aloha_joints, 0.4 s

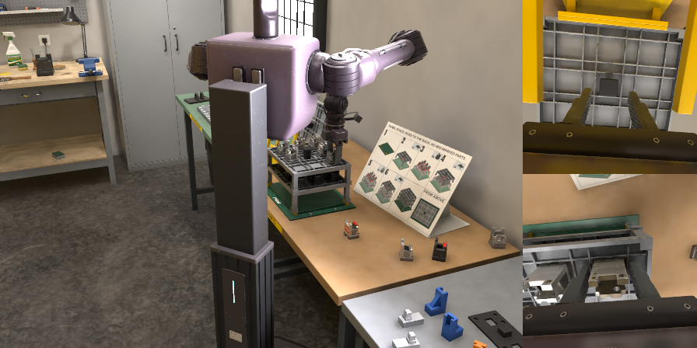R joints 100 24 -122 110 -60 -2 34, 400 -88 184, 1 0 -100, -65 -76 0, 54. L joints 74 41 -118 58 11 19 88, 724 220 186, 66 -57 -49, 65 76 0, 50. Torso joints 924. Base. Camera -1256 -723 906, 79 45 -41, 49 -87 -2
[1.294, 0.710, -2.052, 1.018, 0.191, 0.327, 1.544, 0.45, 1.737, 0.425, -2.134, 1.926, -1.055, -0.034, 0.594, 0.49, 0.924, 0.000, 0.000, 0.000]

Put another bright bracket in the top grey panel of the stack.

[1.294, 0.710, -2.052, 1.019, 0.191, 0.327, 1.544, 0.45, 1.759, 0.437, -2.118, 1.947, -1.074, -0.018, 0.605, 0.51, 0.924, 0.000, 0.000, 0.000]
